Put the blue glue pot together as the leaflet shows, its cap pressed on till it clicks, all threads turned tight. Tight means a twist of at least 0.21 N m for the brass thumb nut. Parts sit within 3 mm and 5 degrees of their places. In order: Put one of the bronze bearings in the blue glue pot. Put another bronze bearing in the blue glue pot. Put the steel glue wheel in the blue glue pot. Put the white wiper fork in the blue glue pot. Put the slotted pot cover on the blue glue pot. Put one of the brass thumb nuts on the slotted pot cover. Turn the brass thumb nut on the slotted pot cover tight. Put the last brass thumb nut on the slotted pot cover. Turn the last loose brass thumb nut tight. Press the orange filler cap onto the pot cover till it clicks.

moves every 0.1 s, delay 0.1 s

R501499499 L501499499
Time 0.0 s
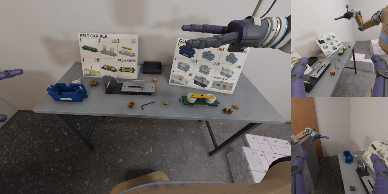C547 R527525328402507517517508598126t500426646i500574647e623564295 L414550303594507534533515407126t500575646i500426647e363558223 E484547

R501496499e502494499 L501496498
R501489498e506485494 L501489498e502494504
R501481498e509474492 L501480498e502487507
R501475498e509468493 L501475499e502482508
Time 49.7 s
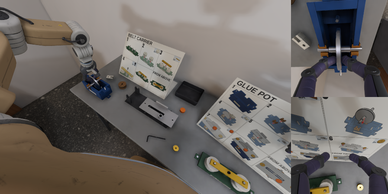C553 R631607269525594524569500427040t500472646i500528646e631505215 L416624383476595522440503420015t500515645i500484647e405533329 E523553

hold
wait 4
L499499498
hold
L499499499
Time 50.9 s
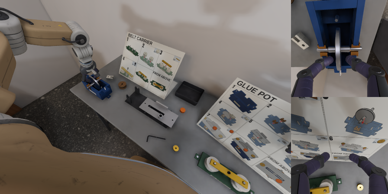C553 R631607269525594524569500427040t500472646i500528646e631505215 L416624382476595522440503420025t500521646i500480647e405532328 E523553

L501481497500498498500
L502474496500496497500t500506500i500494500
L502471495500494495500t500509500i500491500
L504471494500493494500i500492500
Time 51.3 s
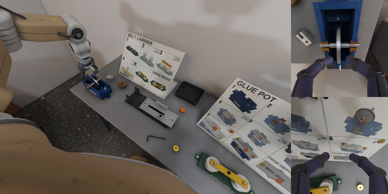C553 R631607269525594524569500427040t500472646i500528646e631505215 L417616382478595521443505418030t500524646i500477647e402528327 E523553

L504477494499492494500t500504500
L504484495499493495500
L502491497499496497500
L500496498
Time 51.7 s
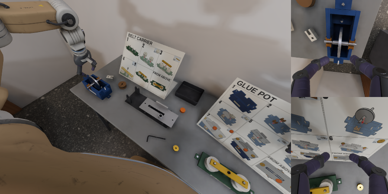C553 R631607269525594524569500427040t500472646i500528646e631505215 L418608380484597519452509413042t500530646i500471647e400526325 E523553

hold
hold
B500501499
B502508493
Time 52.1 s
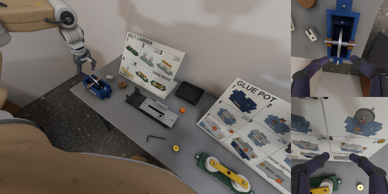C553 R631607269525594524569500427040t500472646i500528646e631505215 L418607380484597519452509413042t500530646i500471647e400526325 E523553

B505522482
B508536469
B511547459
B513554453
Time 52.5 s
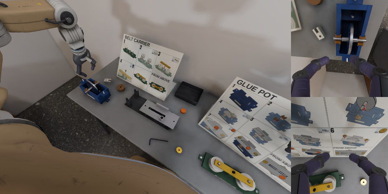C553 R631607270525594524569500427040t500472646i500528646e630505216 L417607380484597518452509413042t500530646i500471647e400526326 E523553

B514557451
B513553454
B510544462
B507533471
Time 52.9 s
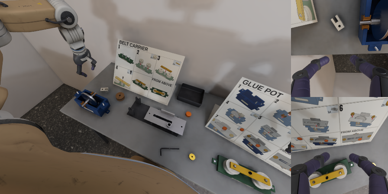C553 R632607269525594523569500427040t500472646i500528646e632505214 L419608380485597518452509412042t500530646i500471647e401526325 E523553

B503517485
hold
hold
hold
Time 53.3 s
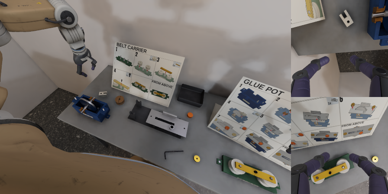C553 R632607269525594524568501427040t500472646i500528646e631506214 L419607380484597519452509413042t500530646i500471647e400526325 E523553

hold
hold
hold
hold
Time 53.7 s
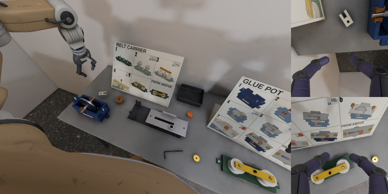C553 R631607269525594524569500427040t500472646i500528646e631505214 L418608380484597518452509413042t500530646i500471647e401526325 E523553

L502502496500497497500
L504508493500492494500e498500499
L508518489500485489500
L511525485499479484500
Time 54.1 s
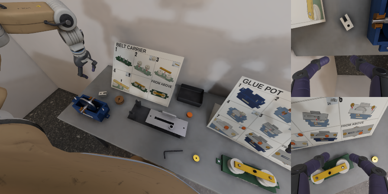C553 R631607269525594524569500427040t500472646i500528646e631505215 L420612378490598517464512408042t500530646i500471647e398527324 E523553

L512531481496474481500
L512533481493473480500
L510533485490478483500
L507529489490484488500
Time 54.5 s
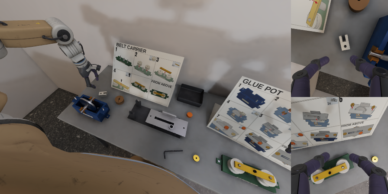C553 R631607269525594524569500427040t500472646i500528646e631505215 L426626371511599508501508400042t500530646i500471647e394535322 E523553

L504522494493491494500
L502515496496496497500
L501507497
L500501498
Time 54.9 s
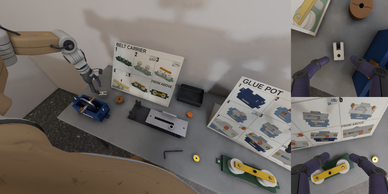C553 R631607269525594524569500427040t500472646i500528646e631505215 L427633369516599501510500400042t500530646i500471647e395539323 E523553

hold
hold
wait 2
L500503499
L500508499500499500500
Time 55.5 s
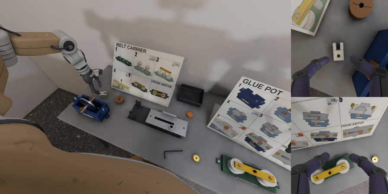C553 R631607269525594524569500427040t500472646i500528646e631505215 L427634369517599502510500400042t500530646i500471647e395540323 E523553

L500514500
L500517500
L500517500
L500514499
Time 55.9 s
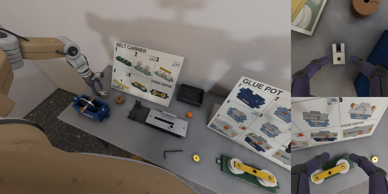C553 R631607269525594524569500427040t500472646i500528646e631505215 L427641370517599501511500401042t500530646i500471647e398543324 E523553

L500510498
L500506499t500494500i500506500
L500502499t500498500i500502500
Lt500493498i500510498
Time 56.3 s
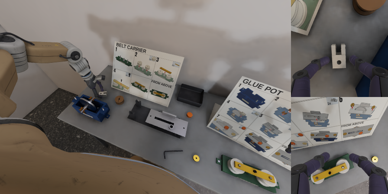C553 R631607269525594524569500427040t500472646i500528646e631505215 L427644370517599502511500401035t500526646i500474647e399545325 E523553

Lt500494500i500505500
Lt500495500
Lt500497501i500503501
Lt500501500i500504500
Lt500496499i500506498
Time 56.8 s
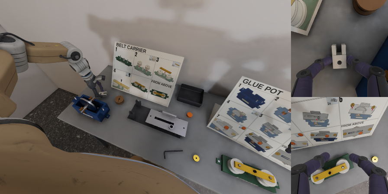C553 R631607269525594524569500427040t500472646i500528646e631505215 L427644370517599502511500401026t500522646i500479647e399545325 E523553

Lt500489496i500514494
Lt500482494i500521491
Lt500483493i500522491
hold
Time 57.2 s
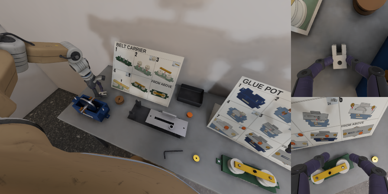C553 R631607269525594524569500427040t500472646i500528646e631505215 L427644370517599502511500401022t500520646i500481646e399545325 E523553

hold
L500493499i500523491
L500486498
L500476498501502500500
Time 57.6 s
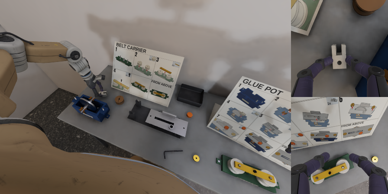C553 R631607269525594524569500427040t500472646i500528646e631505215 L427642369516599502511500401022t500519645i500480646e398544324 E523553

L500469497502507500500
L500466496505516502500
L502468494507526504500
L502473492508536506500e493483497
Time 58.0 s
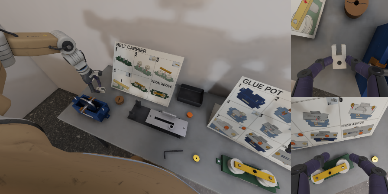C553 R631607269525594524568500427040t500472646i500528646e631505215 L427630368515599505489507401022t500519645i500480646e393538321 E523553

L502477491509543507500e496484496
L502479490509545508500e494487495
L503479489509547509500e495488495
L503479488508547510500
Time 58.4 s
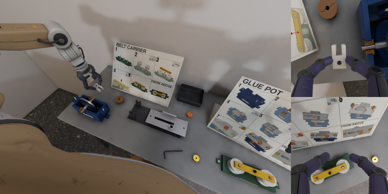C553 R631607269525594524569500427040t500472646i500528646e631505215 L428620365508599512430514430022t500519645i500480646e389532318 E523553

L503479488507546511500
L503480487505546512500
L503481485503547512500
L504482484501547512500
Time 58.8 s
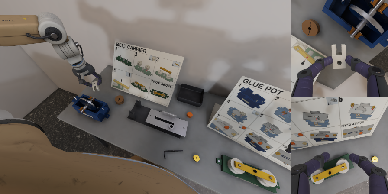C553 R631607269525594524568500427040t500472646i500528646e631505215 L429612360502599517400503491022t500519645i500480646e388528317 E523553

L504482482500547512500e505489502
L504483481498546512500e505485502
L504485481497546512500e508483503
L504488480496546512500e508484503
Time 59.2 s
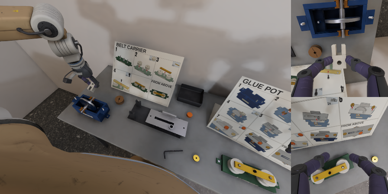C553 R631607269525594524569500427040t500472646i500528646e631505215 L431606353496599516418487555022t500519645i500480646e390523317 E523553

L504489478495547512500e510482503
L504492477494547511500e511482503
L504496477492547510500e512486504
L504504477491545510500
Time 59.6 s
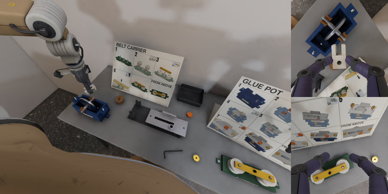C553 R631607269525594524569500427040t500472646i500528646e631505215 L432603344490599513475484596022t500519645i500480646e393516318 E523553

L504511477490544509500
L503520480491537507500
L502526484492530505500
L502523489495518503500
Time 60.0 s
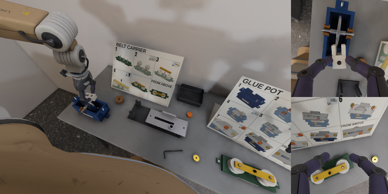C553 R631607269525594524569500427040t500472646i500528646e631505215 L434611335485599508530497595022t500519645i500480646e399518322 E523553

L501516494497509501500
L500508497
hold
hold
